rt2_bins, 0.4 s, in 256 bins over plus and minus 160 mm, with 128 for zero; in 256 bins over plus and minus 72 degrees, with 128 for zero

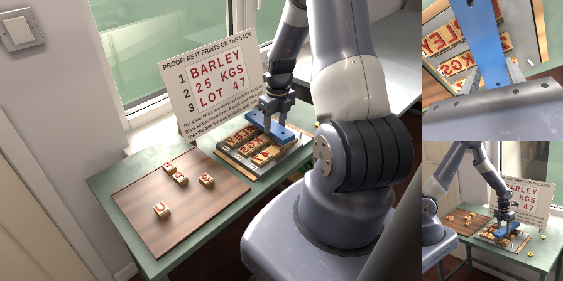R 398 -224 79, 0 1 -100, -14 -99 -1, 52. Base. Camera -56 364 621, 63 -46 -63, -64 -77 -8

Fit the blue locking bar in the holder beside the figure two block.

0 120 103 127 128 128 141 162 128 128 128
